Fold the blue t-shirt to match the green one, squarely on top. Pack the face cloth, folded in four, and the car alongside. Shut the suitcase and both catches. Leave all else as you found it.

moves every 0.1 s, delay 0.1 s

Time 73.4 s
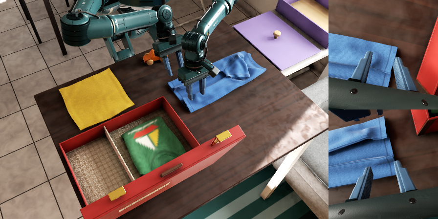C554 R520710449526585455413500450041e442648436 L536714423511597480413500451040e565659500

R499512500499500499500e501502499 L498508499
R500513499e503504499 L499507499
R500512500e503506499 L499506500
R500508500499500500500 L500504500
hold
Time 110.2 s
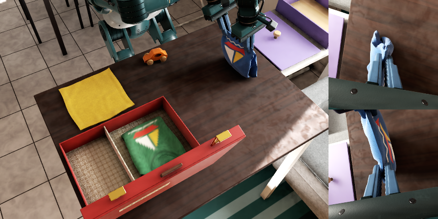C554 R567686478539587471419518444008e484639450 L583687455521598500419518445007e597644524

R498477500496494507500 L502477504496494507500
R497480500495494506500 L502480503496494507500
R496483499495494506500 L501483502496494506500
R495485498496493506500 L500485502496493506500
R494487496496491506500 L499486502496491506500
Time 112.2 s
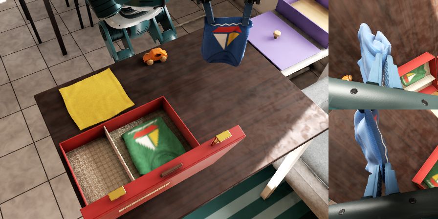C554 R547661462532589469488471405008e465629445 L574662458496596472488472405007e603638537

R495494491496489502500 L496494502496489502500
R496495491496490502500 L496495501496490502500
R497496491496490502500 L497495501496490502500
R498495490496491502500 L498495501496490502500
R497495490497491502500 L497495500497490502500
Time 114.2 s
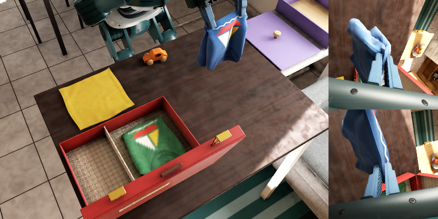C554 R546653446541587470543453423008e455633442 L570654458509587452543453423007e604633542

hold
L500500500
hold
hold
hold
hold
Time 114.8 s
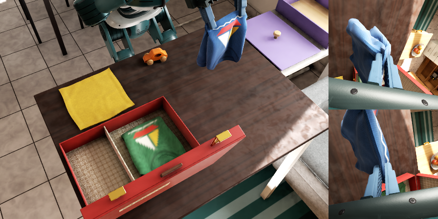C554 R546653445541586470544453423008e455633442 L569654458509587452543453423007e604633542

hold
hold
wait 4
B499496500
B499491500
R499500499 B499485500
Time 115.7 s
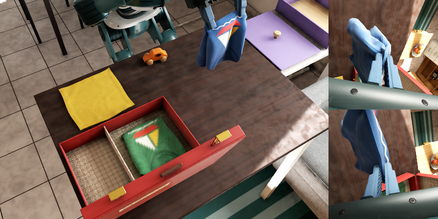C554 R545653445541586470544453423008e455633441 L569654458509587452543453423007e604633542

B500480500
B500475500
B499472500
B499468500
B499466500
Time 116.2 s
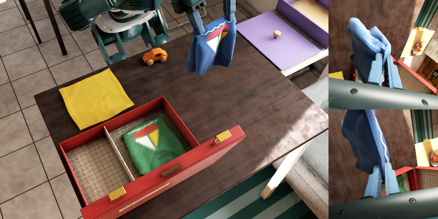C554 R534654439541586470544453423008e445633436 L558654452509587452543453423007e594633537

B499464500
B499463500
B499462500
B499462500
B499464500
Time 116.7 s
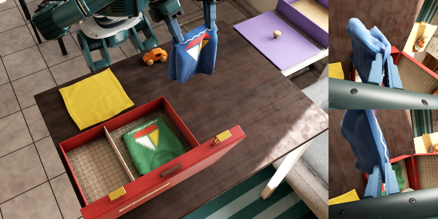C554 R518653429541586470544453423008e429633426 L542654442509587452543453423007e578633527

B499466500
B499469500
B499473500
B499477500
B500482500
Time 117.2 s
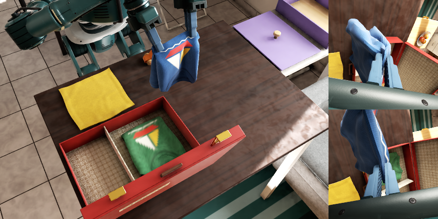C554 R504653420541586470544453423008e414633417 L527654433509587452543453423007e563633518

B500487500
B500492500
L501500501
hold
B500499500
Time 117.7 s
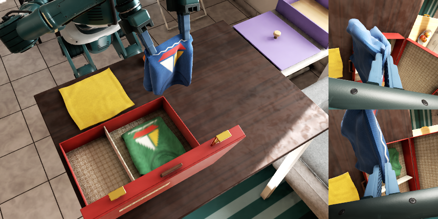C554 R499653417541586470544453423008e409633414 L523654430509587452543453423007e558633514

B500497500
B500496500
B500495500
B500494500
B500494500
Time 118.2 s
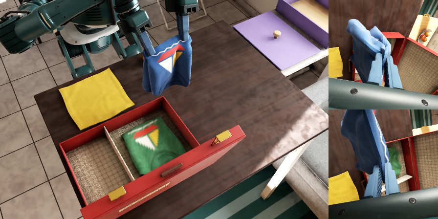C554 R498653417541586470544453423008e408633413 L522654430509587452543453423007e557633514

B499493500
B499492500
B500492500
B500491500
B500491500
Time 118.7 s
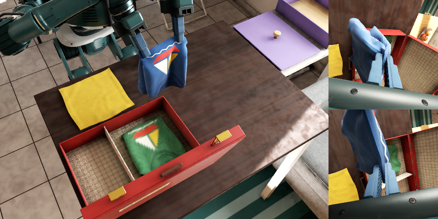C554 R495653415541586470544453423008e405633411 L518654428509587452543453423007e554633512

B500490500
B500490500
B500489501
B499489500
B499489500
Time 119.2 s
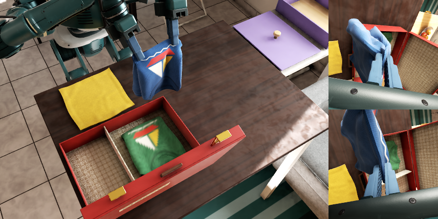C554 R490653412541586470544453423008e400633408 L514654425509587452543453423007e549633509

B500489500
B500489500
B500489500
B499489500
B500489500
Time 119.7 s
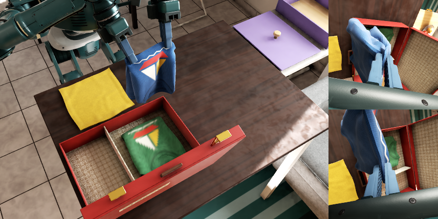C554 R485653409541586470544453423008e395633405 L509654422509587452543453423007e544633506

B500490500
B500490500
B499491500
B500491500
B500492500
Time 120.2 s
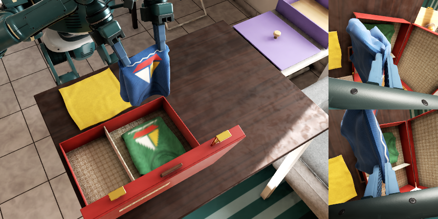C554 R481653406541586470544453423008e391633402 L504654419509587452543453423007e540633503

B500493500
B500494500
B500494500
B500495500
B499496500
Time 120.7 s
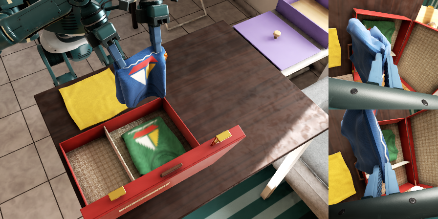C554 R478653404541586470544453423008e388633400 L502654417509587452543453423007e537633501

B500497500
hold
hold
hold
hold
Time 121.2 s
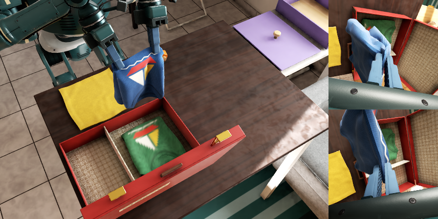C554 R477654404541586470544453423008e386633400 L501654417509587452543453423007e536633501

hold
hold
hold
hold
R500500500 L500500500
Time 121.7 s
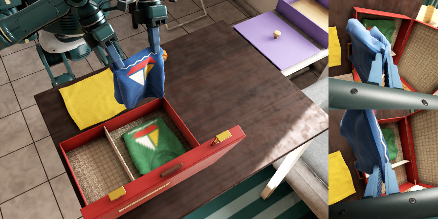C554 R477653404541586470544453423008e387633400 L501654417509587452543453423007e536633501

hold
hold
hold
hold
hold
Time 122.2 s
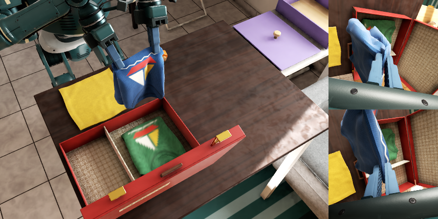C554 R477653404541586470544453423008e387633400 L501655417509587452543453423007e536633501

hold
L500500500
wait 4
R500500499
R501500495499500499500 L501500496499500499500
R503499490497500498500 L503499492497499498500
R504499486496500498500 L504499488496499498500
R504499486496500498500 L504499487496500498500
R504499485495500498500 L505500485496500498500
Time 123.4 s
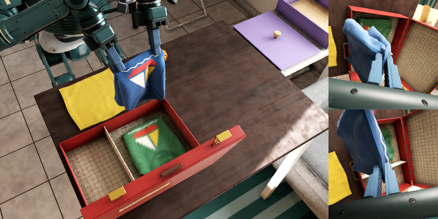C554 R478653400543584467543449425008e386634399 L502654414511585449543449425007e535633500

R505499484495500497500 L506499484495500497500
R505499483495500497500 L506499483494500497500
R505500482494500497500 L506499482494500497500
R506500481493500497500 L507499481494500496500
R507500480494500496500 L507499481494500496500
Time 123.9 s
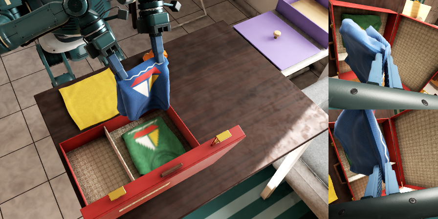C554 R481653392547579460540441430008e385635399 L504654405515580442540441430007e534634497

R507499480494500496500 L507499480493500496500
R507499479493500496500 L508500479493499496500
R508500478493501496500 L509500479493500496500e498501496
R508500478493500496500 L509499479492500496500
R509500479492500496500 L510499479492500496500
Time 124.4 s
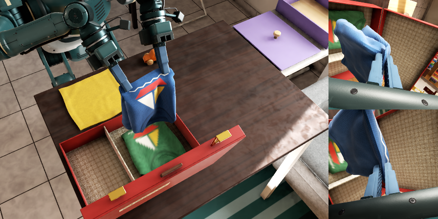C554 R485653381552570451535431437008e385637398 L508654394520571433535431437007e533636493

R509500478492500496500 L510500479493500496500
R510500478493500496500 L510500479493500496500
R510501478493500496500 L510500479492500496500
R510501479492500496500 L511501479492499496500
R510502479493500496500 L511502479493499496500
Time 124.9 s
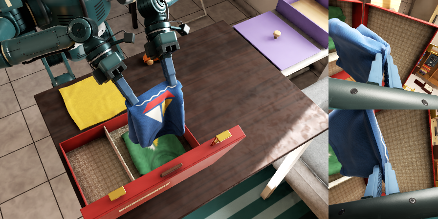C554 R490653369557560443530421447008e386641397 L513654383525560424530421447007e532639490

R509503479493500496500 L510503479493500495500
R509504480493500496500 L511503480493500495500
R509504481493500496500 L511504481493500496500
R510504481494501496500 L510503482493500497500
R509504482494501496500 L510504482493500497500
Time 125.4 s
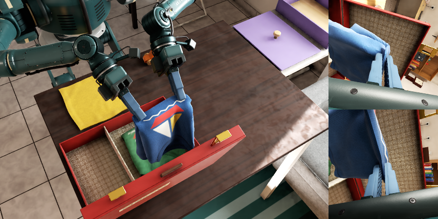C554 R495654359561548436525413458008e388645396 L518656372529549418524413457007e530643485

R509504483494500497500 L510504483493500496500e497505494
R508504484494500497500 L509504484494500496500
R507504485494500497500 L508503486495500497500
R507505486495500497500 L508504487495500498500
R507504487496500497500 L508503488495500498500
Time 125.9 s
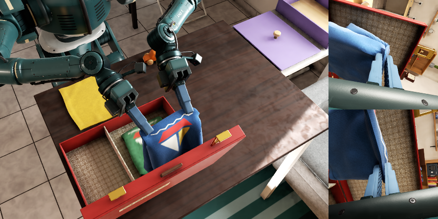C554 R499656350563537432519408467008e391649395 L523658363531538413519408466006e528646482

R506503488496500497500 L507504489496499497500
R505503490496500498500 L506503491496499497500
R503502494 L503502494
hold
hold
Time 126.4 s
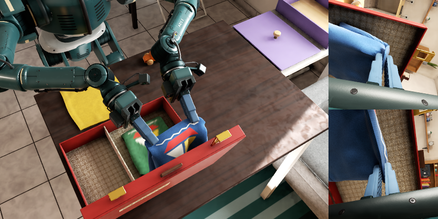C554 R502658344564531430516405473008e393652395 L526660358533531411515405473006e526650479

hold
hold
L501499500
R500499498
hold
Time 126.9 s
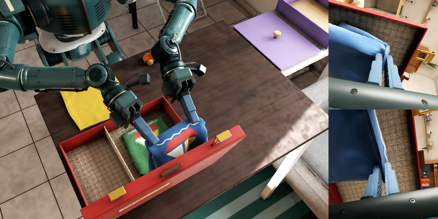C554 R502658344564531430515405473008e393652395 L526660358533531411515405473006e526650479

hold
hold
hold
hold
hold
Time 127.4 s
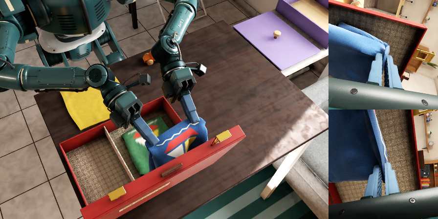C554 R503658344564531430515405473008e393652395 L526659358533531411515405473006e526650479

hold
hold
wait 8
R503501493498501499500 L504501494498500499500
R507503487496501498500 L508502488496500498500
R509506486496500498500 L509505486496500498500
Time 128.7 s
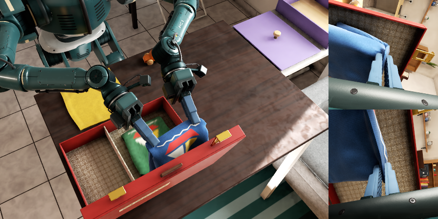C554 R503658342564529429514404475008e394652395 L527660356533529410515404475006e526650478

R507506488497500498500 L508506488497500498500
R504506492497500498500 L505507492
R502508495 L504508496498500499500
R500510498 L501510499
R499512501e498503499 L500513501
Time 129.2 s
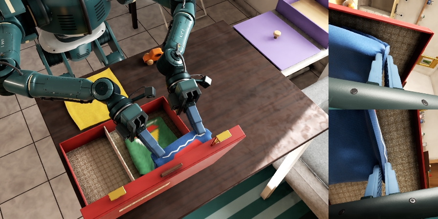C554 R506662338565524428512403479008e397656396 L530664351533524409512403479006e523654475

R498515502 L499514502
R497515503 L498515504
R496515505 L497515506
R496513507501500501500 L497513507501499500500
R495512508502500501500 L496511508502499501500
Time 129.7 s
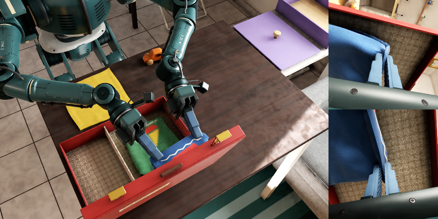C554 R505669340565524428512403479008e395659395 L528671353533524409512403479006e525659476

R494512509502500501500 L494511510502500501500
R493511510503500502500 L494512511503500502500
R494510511503500502500 L495511511503500502500
R494510511503501502500 L494510511503500502500
R494512510503501502500 L494511510503500502500e505498506
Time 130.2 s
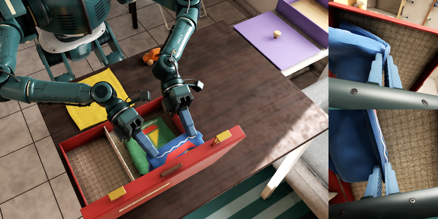C554 R502675345565529429515404474008e392661394 L525677359533529410515405474006e528660479

R494512510503500502500 L495511510503500502500
R494512510503500502500 L495511510503500501500
R494511510504500502500 L495512510504500502500
R494511510504500502500 L494512510504500502500
R494511509504500502500 L494511510504500502500
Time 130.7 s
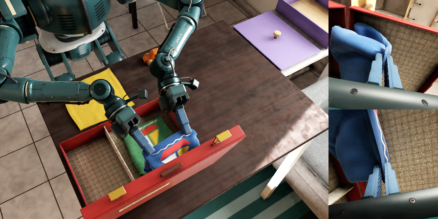C554 R499681350563535431518407468008e389662394 L523683364532536412518407468006e531660482

R495511509503500502500 L495511510504500502500
R496506506502500502500 L497507506
R498502502501501501500
hold
hold
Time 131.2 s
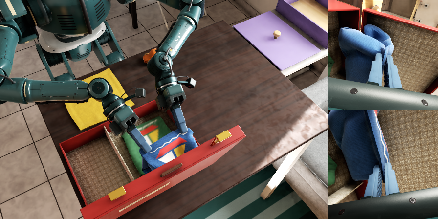C554 R497685353562540433520409465008e387663393 L521686367531540414520409465006e532661484

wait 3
R498503503501500501500 L498502503501500501500
R496505506502500501500 L496504507502500502500
R495506508503500502500 L495505509503500502500
R494506509503500502500 L495506509504500502500
R494507510504500502500 L495507510504500502500
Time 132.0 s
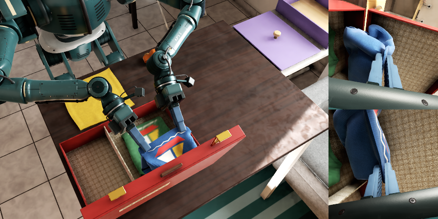C554 R496686355562542434521410462008e386663393 L519688369530543415522410462006e533661485

R494508510504500502500 L495508511504500502500
R494508511504500503500 L494509511504500502500
R493509512505500503500e497496500 L493509512505500503500
R493509512505501503500 L493509512505500503500
R492509512505501503500 L493509513505500503500
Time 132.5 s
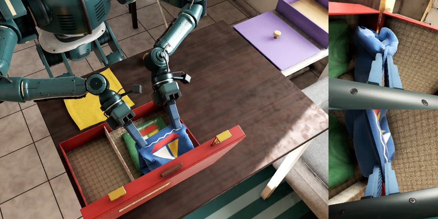C554 R493691361560550437525414456008e384663393 L516692375528550418525414456006e535661487

R492511513506500503500 L492510513505500503500e502496503
R492511513506500503500 L492511513506500503500
R492511514506500504500 L493511514506500503500
R492512514506500504500 L492512514506500504500
R492512514506500504500 L492512514507500504500
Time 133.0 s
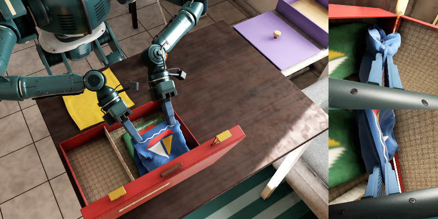C554 R489696368557559443530420447008e382662393 L512697382525559424530420448006e536660489

R492512514506500504500 L492512514507500504500
R492512514507500504500 L492512514507500504500
R492512514507500504500 L492512514506500504500
R492512513506500504500 L492512513506500503500
R492512513506500504500 L493513513507500503500
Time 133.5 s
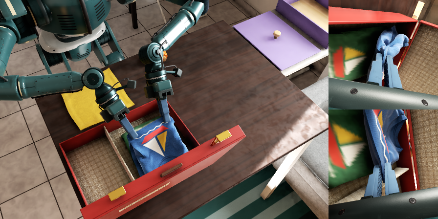C554 R485702376553569450535429439008e381663393 L508703389520569431535429439006e537661490

R493512512506501503500 L493512512507500504500
R494512511506501503500 L494511512506500504500
R494511510506500503500 L494511511505500503500
R494510509505500503500 L494511510505500503500
R494509508505500503500 L495510508505500503500
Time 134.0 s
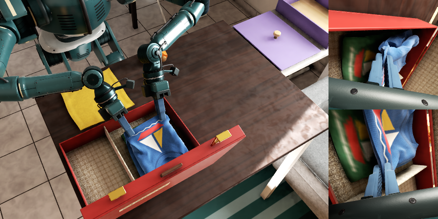C554 R481708382548577458539438432008e380665393 L505710396516578439539438432006e538662491

R495509508505500503500 L496509508505500503500
R496509507505500503500 L496508508505500503500
R496509507504500503500 L496508507505500502500
R497508506504500503500e501501500 L496507506504500502500e499498499
R497507506504500502500e501498500 L496507505504500502500
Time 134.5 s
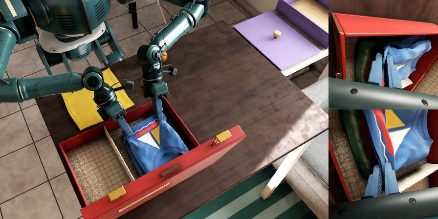C554 R479713386544582464541446427007e380666393 L502714400512583446542446427006e538664491

R497506504503500502500e500499500 L497506505503500502500
R497505504502500502500 L498505504503500502500
R498504502502500501500 L499504503
hold
hold
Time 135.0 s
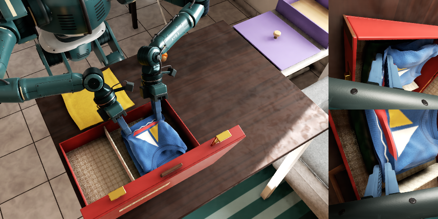C554 R478716388542585469543451424008e380666393 L501717402510586450543451424006e538663491

R500500500
hold
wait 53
R500501500502500501509 L500501500502500501510
R500501501504500503500 L499501501504500502500
R499500501507500504500 L499499501507500504500
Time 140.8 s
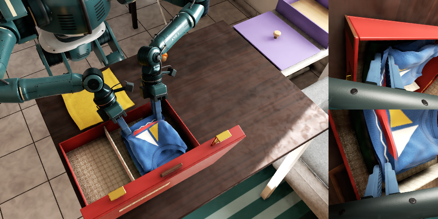C554 R477716388541586471544453423012e380666393 L501717402509587452544453423014e537663491

R499497502509500505500 L500497501510500506500
R499497502510500506500 L499497501511500506500
R500498502511500507500 L498498502511500506500
R499499502511500506500 L498499503510500507500
R499499502511500506500 L498499503511500507500
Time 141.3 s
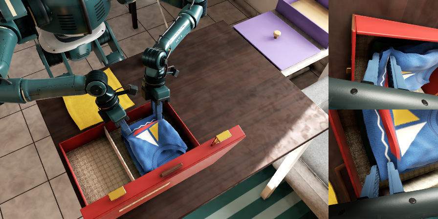C554 R477715389532594486548472417017e383665393 L500716403500595468547472417016e535662487

R498500503511500507500 L498499502511500507500
R498500503512500507500 L498500502512500507500
R498500504512500507500 L498501504512500507500
R498501504512500507497 L497501504512500507497
R498502504510501506496 L497501504510500506496
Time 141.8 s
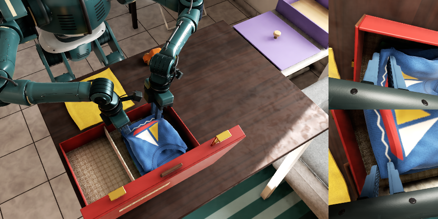C554 R476715391520598507550496413017e389665394 L499716405488599489550496413016e531663482

R498502503508501505500 L498502504509500505500
R498502503506500504503 L498503503507500504503
R498503503505500503500 L498503503505500503500
R499503502503500502500 L499503502
R500502501502500501500 L499502501501500501500
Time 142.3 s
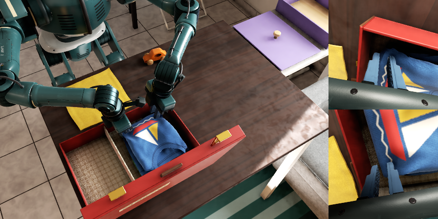C554 R475716392513597519549511413016e393667394 L498718406481598502549511414016e527665478

R500500501 L500500501501500500500
R500497500 L500497500
R500493500 L500493500
R500490500 L500490500
R500487500499500500500 L500486499499500500500e500490500
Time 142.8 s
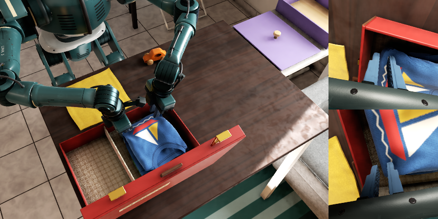C554 R475715393512597521549512414016e394666395 L498716407481598503549512414015e527664478

R500484499499500499500 L501483499
R501481498498500499500 L501481499499500499500
R501479498498500499500 L501479499498500499500
R502475499498500499500 L501476498497500499500
R501475498498500499500 L501476498497500498500
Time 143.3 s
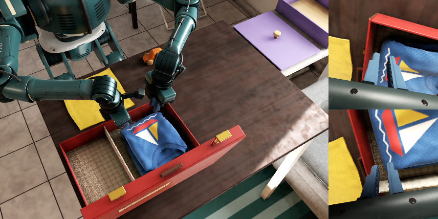C554 R475705392514597518549509413016e394662395 L499706406482598500549509413015e527659478

R501484499498500499500 L500484499
hold
hold
hold
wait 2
Le500496500
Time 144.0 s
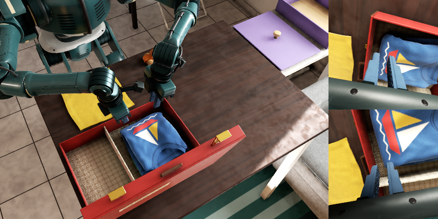C554 R476700392515598516549507413016e394658395 L499701405483599498549507413015e527656478

Re499496500 Le500494500
R500501500e499494500 Le501493500
Re499493499 L501501500e501494500
Re499492499 Le502492500
Re499491499 Le501492500
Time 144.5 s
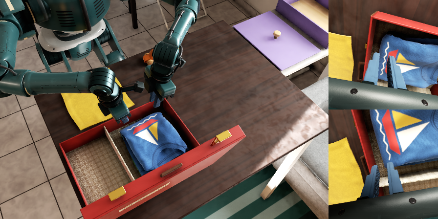C554 R476700392515598516549507413016e393656395 L499701405483599498549507413015e527653478

Re499491499 L500501500e501492500
Re499490500 Le501491500
Re499488500 Le501488500
Re499488500 Le500488500
Re499488500 Le500488500
